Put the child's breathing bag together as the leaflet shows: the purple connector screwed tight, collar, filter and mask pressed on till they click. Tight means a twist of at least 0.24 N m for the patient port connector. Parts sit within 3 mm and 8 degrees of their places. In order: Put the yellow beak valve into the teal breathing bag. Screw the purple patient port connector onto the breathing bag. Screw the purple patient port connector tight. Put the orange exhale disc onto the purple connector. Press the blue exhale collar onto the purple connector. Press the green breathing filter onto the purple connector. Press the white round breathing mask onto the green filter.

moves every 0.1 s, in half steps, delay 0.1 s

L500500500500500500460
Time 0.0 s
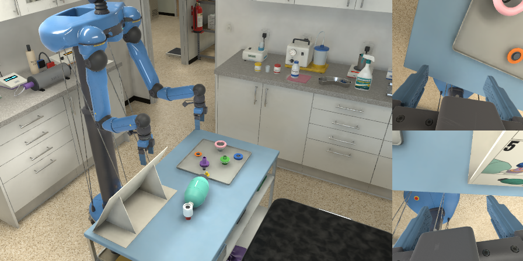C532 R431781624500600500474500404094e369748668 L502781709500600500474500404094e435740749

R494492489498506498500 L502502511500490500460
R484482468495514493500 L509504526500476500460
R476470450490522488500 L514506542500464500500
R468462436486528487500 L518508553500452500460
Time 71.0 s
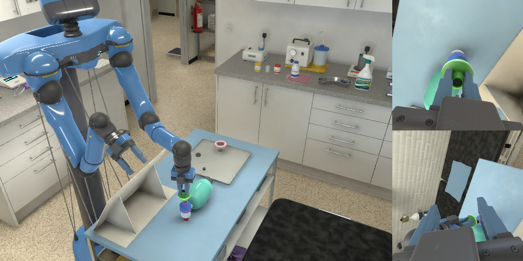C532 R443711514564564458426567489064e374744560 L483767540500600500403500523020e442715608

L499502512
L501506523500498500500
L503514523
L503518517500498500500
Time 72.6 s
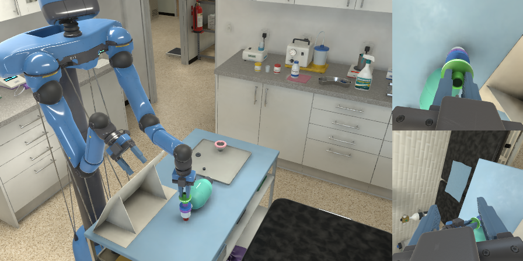C532 R443711514564564458426567489064e374744560 L484774544500600500402500522020e441720612

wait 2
L498510502
L498520502
L500522500
L500520500
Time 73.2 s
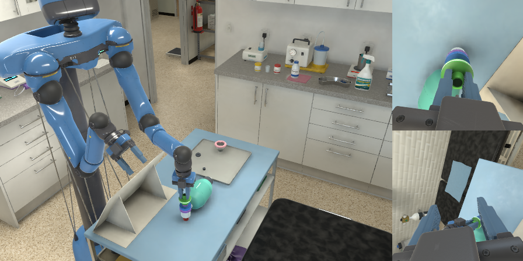C532 R443711514564564458426567489064e374744560 L483777544500600500402499522020e441720612

L500522500
L500528502
L502528502
L502528502
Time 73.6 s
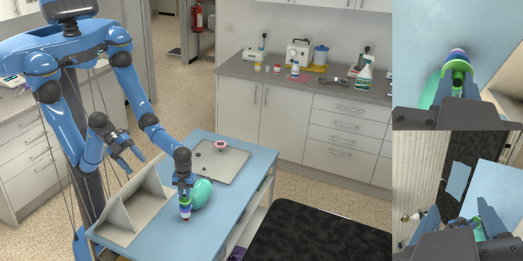C532 R442711514564564458426567489064e374744560 L483778544500600499402500522020e441719611

L500528502
hold
L500526502
L500516502
L500504502
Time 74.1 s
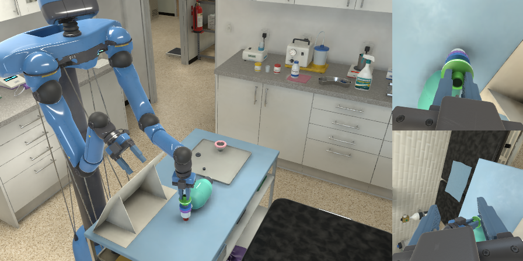C532 R442711514564564458426567489064e374744560 L483778544500600500402500522020e441719611

L500498502
L500492502
L500490502
hold
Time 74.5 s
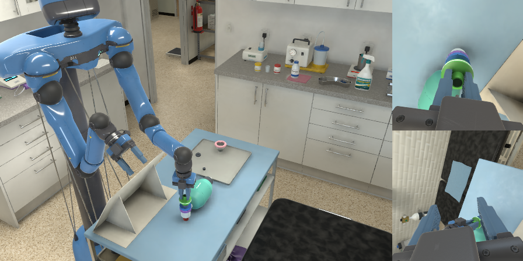C532 R443711513564564458426567489064e374744560 L484777544499600500402499522020e441720612

hold
hold
hold
L498504500
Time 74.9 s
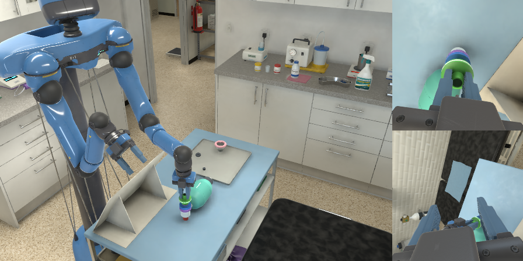C532 R443711514564564458426567489064e374744560 L484777544500600500402500522020e441720612

L498508500500500500512
hold
hold
L502502502
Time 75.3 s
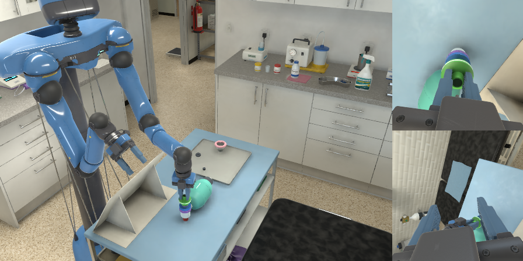C532 R443711514564564458426567489064e374744560 L483778544500600500402500522028e441720612

L504498503500498500500
L513482517502496500500
L524470534504492503540
L539472557504488503540
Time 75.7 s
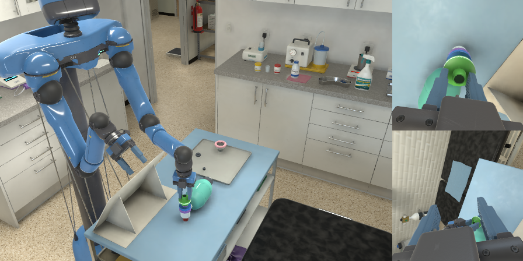C532 R443711514564564458426567489064e374744560 L485775547499600501402499520039e442721613

L553482577504484503538
L557492588505480503500
L555498589505480503500
L552504591504480503500
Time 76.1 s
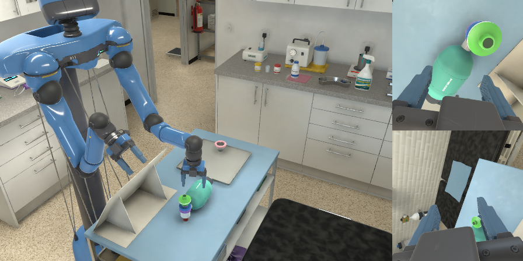C532 R443711514564564458426567489064e374744560 L497772563497600504400497507084e447725622

L550506590502478502500
L546508591502478500500
L544508593500480500500
L539512594500480500500
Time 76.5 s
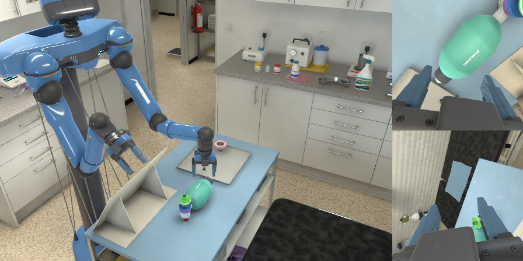C532 R443711514564564458426567489064e374744560 L507773584495600504401495491084e450729633

L537512596500478498500
L535514597499478496500
L532514599498478498500
L528514598500478498500
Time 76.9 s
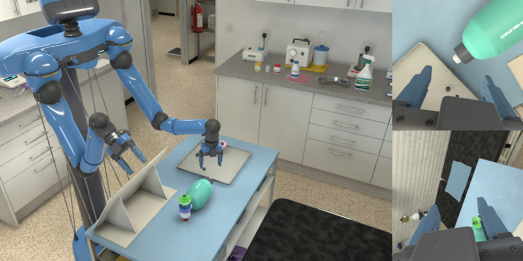C532 R443711514564564458426567489064e374744560 L516776605496600502403496474084e450734644

L526514598500478498500
L526514599500476498500
L524514599500476498500
L522514601500476498500
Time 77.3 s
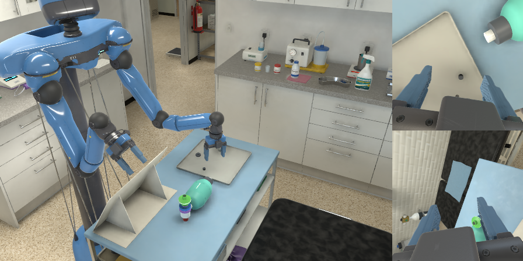C532 R443711514564564458426567489064e374744560 L522779627497600501409497458084e450737654

L522514601501476496500
L520514600501476496500
L517514602500476498500
L517514602500478498500
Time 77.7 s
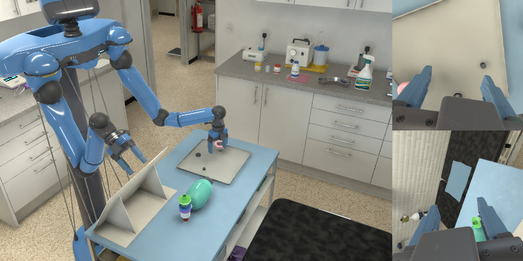C532 R443711514564564458426567489064e374744560 L526783649498600500419499442084e450739663

L518516600500478498500
L518518600500476500500
L518518598500478498500
L512522578502482498500
